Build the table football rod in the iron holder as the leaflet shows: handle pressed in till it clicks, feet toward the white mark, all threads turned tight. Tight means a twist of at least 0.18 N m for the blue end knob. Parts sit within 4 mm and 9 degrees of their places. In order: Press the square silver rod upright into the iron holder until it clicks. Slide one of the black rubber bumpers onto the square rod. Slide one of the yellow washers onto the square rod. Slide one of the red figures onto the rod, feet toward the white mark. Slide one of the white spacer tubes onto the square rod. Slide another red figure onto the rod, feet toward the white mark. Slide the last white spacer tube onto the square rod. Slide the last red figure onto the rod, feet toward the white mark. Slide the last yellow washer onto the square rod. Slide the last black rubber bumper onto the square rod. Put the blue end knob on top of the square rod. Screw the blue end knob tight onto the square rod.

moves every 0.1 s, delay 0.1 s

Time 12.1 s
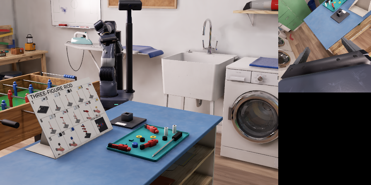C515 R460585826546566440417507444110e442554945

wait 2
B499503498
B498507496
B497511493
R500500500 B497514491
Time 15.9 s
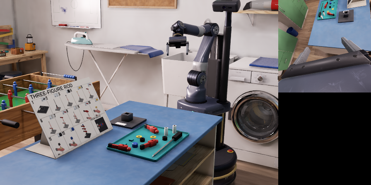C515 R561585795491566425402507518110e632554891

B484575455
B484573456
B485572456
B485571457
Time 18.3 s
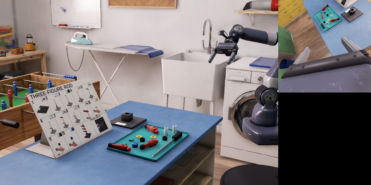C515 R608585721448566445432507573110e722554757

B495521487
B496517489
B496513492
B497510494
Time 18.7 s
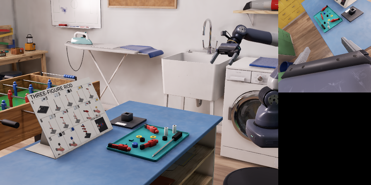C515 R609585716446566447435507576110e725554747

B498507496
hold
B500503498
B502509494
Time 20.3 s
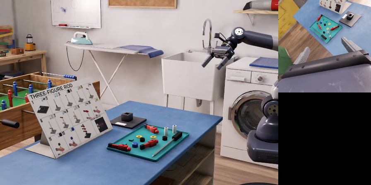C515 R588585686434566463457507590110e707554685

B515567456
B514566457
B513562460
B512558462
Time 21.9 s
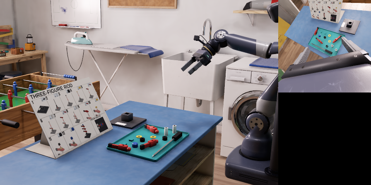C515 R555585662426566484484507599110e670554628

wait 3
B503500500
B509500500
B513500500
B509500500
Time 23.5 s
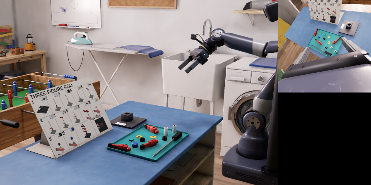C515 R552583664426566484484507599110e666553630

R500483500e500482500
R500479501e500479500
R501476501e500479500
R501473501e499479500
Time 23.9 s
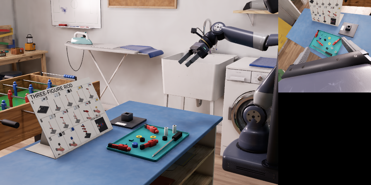C515 R552575664426566484484507599110e666546630

R500476500e500479500
R500479500e500479500
R500480501e500479500
R500479501e500479500
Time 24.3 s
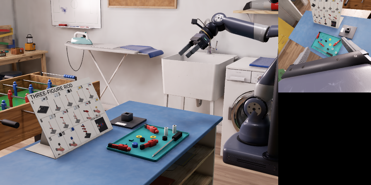C515 R552564664426566483484507599110e666536630

R500479501e500479500
R500480500e500479500
R500479500e500479500
R500480501e500480500
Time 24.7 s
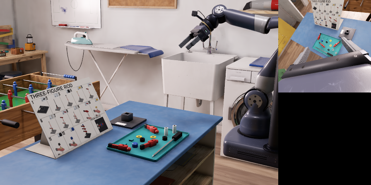C515 R552555664427566483484507599110e666527630

R500479501e500480500
R500479501e500480500
R500480500e500480500
R500481500e500480500
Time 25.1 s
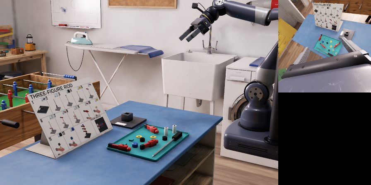C515 R552546664427566484484507599110e666518630

R500481501e500480500
R501480501e500480500
R501480501e500480500
R500479500e500480500
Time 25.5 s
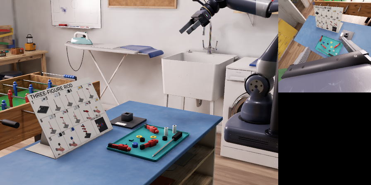C515 R552538664427566483484507599110e666510630

R500481500e500480500
R500481501e500479500
R500479501e500479500
R500478501e500479500
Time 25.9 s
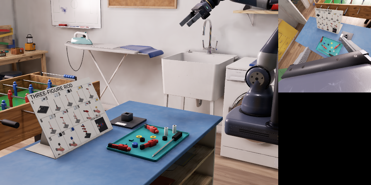C515 R552529664426566484484507599110e666501630

R500479500e500480500
R500480501e500480500
R500480501e500480500
R500481501e500480500
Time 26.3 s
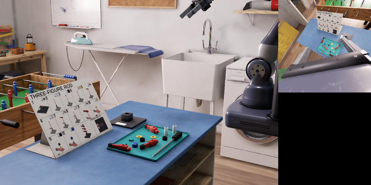C515 R552520664426566484484507599110e666492630

R500481500e500480500
R500484500e501480500
R501487501e501482499
R501492501e500489499
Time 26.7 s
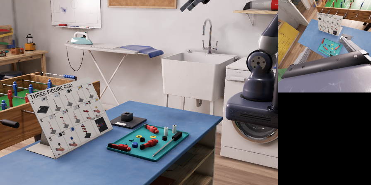C515 R552512664427566483484507598110e666483630

R500495501e500495500
hold
hold
R500508499500499497460
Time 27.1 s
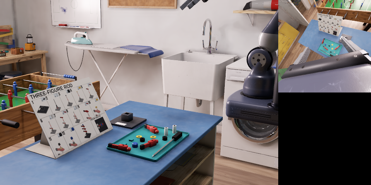C515 R552511664427566483484507599110e666480630

R499520497500498494460
R498534495501497489460
R498544493501496485460
R498552492502495483460
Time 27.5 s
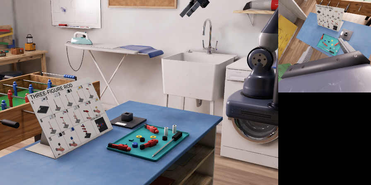C515 R552522662436574482482508598086e665479633

R499556492503494481460
R499555492504493480460
R499554492504493480465
R499554492505492481500
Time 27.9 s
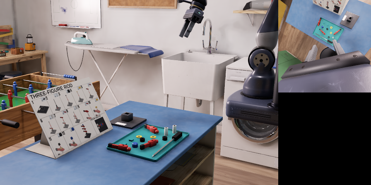C515 R551546659462590481475510596050e653475641

R500554493506492481500
R500553493507491481500
R500553493507490482500
R499552493508490483500
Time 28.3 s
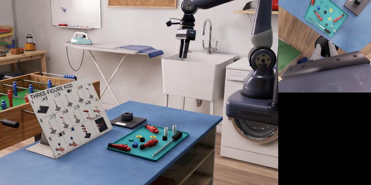C515 R551570655492599487465510593029e633474648

R499552494509490483500
R499552494509489483500
R499552495510488485500
R499552495511488486500
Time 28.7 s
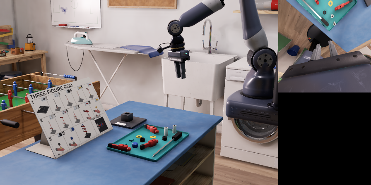C515 R550593653519598501453508588029e607480649

R499551494511488487500
R498551495510487488500
R497550495510486489500
R497551495511486491500
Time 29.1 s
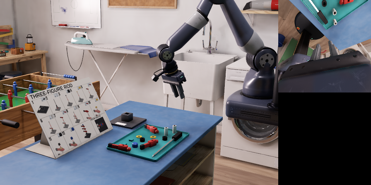C515 R549616650536591522438506578029e583493643

R497549495511486493500
R496547496510487494500
R496545496509487495500
R496538496507489497500
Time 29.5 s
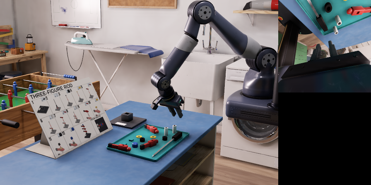C515 R547637648539581544424502564029e566513632

R497532497506490498500
R498522498505493499500
R499516498503495499500
R499510499502497499500
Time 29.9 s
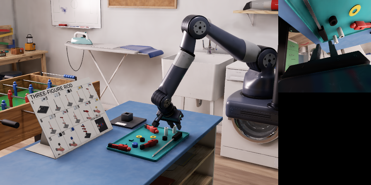C515 R545650647536575556416500554029e559528624

R500507500501498500500
hold
R501500500
hold
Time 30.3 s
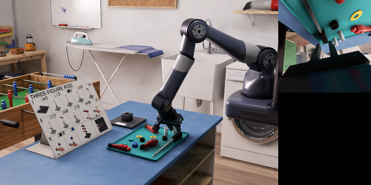C515 R545652647535574557414500552029e558532623

hold
hold
hold
R501499501
R502499501
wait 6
R501505502500500500504
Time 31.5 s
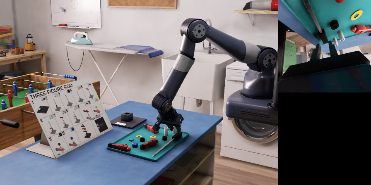C515 R545652647535574557414500552029e558531623

R502511503
R502515503
R501516502
R501515501
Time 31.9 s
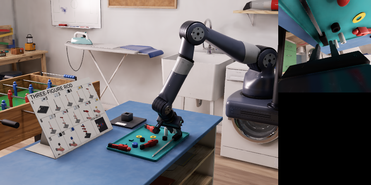C515 R546657648535574557414500552033e557535623

R501511500
R501507500
R500504500
R500502501
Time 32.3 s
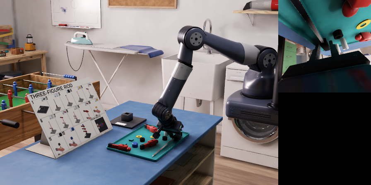C515 R546662648535574557414500552033e555540622

hold
hold
hold
R501499500500500500480
hold
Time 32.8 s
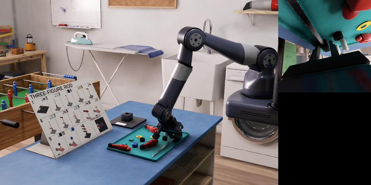C515 R545663648535574557414500552033e555540622

hold
hold
hold
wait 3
R501491500500499500500
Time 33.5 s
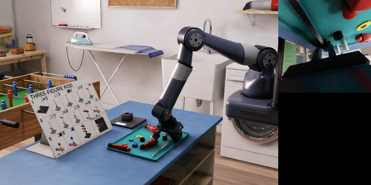C515 R545662648535574557414500552022e555540622

R501482501500498500500
R498473504499493498500
R494469507499486495500
R490473510499478492500
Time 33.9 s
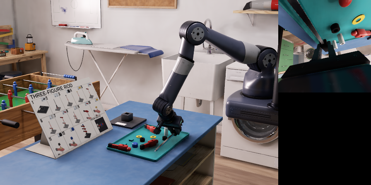C515 R545654649532574559411503545022e557534623

R488482512499473490500
R487489513499470489500
R487493512499471488500
R487495512500471487500
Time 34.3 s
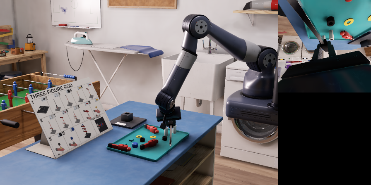C515 R539647654517571568402518505022e560527623

R487495513501471487500
R488496512501472487500
R488496512502472486500
R487496512503472485500
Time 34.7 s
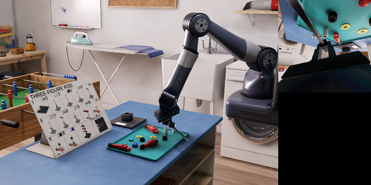C515 R533646659501569572414538465022e560526624

R487495512503473485500
R487495512504474485500
R487495512504473485500
R488496512505473484500
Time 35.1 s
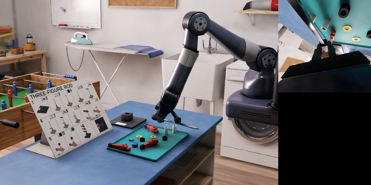C515 R527644664487567573446557438022e560524627

R488496512506474484500
R487496512506474484500
R487495512507474484500
R487495511507473484500
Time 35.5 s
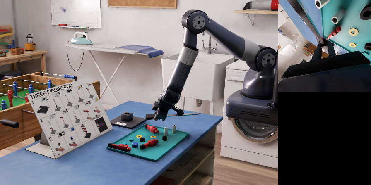C515 R521643669474566570490571430022e560523632

R488495511508474485500
R488495512509475485500
R488496512509475485500
R487496512510474485500
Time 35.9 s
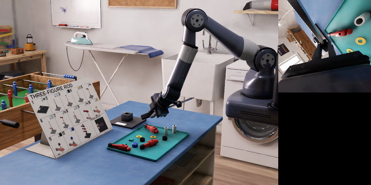C515 R515641674463566566534576444022e560522637

R488496511510474486500
R488495511511475486500
R488495511512475486500
R488495511512475486500
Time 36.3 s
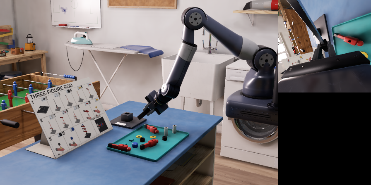C515 R509640679453565559567570476022e560520644

R488495512512475487500
R488495512514475487500
R488495512515475488500
R488495511515475488500
